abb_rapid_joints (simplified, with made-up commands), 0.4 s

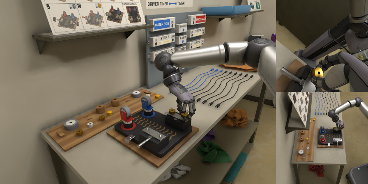R joints 145 71 31 96 -49 -108 -132, 350 -335 79, 1 -1 -100, -87 50 -1, 18, tips 13 23 104, 20 54 105, 5 53 105, -9 36 47. Torso joints 703. Base. Camera 247 249 426, 40 -82 -40, -91 -42 -5
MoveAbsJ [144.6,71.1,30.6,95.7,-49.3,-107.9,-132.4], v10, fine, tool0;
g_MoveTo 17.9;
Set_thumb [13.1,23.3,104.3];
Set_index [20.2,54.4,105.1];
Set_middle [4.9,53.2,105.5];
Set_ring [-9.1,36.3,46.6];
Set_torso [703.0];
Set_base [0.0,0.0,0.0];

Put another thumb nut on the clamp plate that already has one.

MoveAbsJ [156.7,98.5,36.5,102.8,-58.4,-98.1,-76.6], v300, fine, tool0;
g_MoveTo 2.9;
Set_thumb [13.6,35.9,100.6];
Set_index [19.2,48.1,104.0];
Set_middle [5.4,46.6,103.4];
Set_base [-0.1,0.0,0.0];
